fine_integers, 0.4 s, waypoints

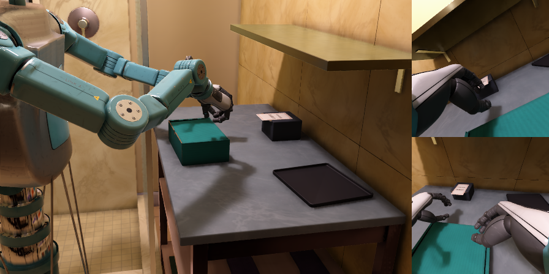R 563 106 147, -15 64 -75, 97 -3 -22, 12, tips 15 33 124, 21 60 125, 4 60 125. L 625 258 113, 55 -13 -82, -83 -23 -51, 29, tips 15 -24 124, 21 -69 125, 4 -69 125. Base. Camera 417 -1121 526, 10 93 -34, 99 -10 1
56316,10554,14742,-18440,-16493,-4427,1180,1494,3348,12420,2107,6019,12526,424,6036,12517,62466,25774,11310,-21422,17679,-7751,2927,1488,-2448,12401,2124,-6872,12534,370,-6879,12515,0,0,0

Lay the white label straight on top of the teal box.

56315,10553,14757,-18430,-16491,-4429,1168,1463,3375,12403,2106,6040,12532,426,6072,12555,73456,30399,7895,-18449,16500,-6870,2915,1504,-2427,12402,2121,-6879,12531,373,-6887,12512,7,-9,-2
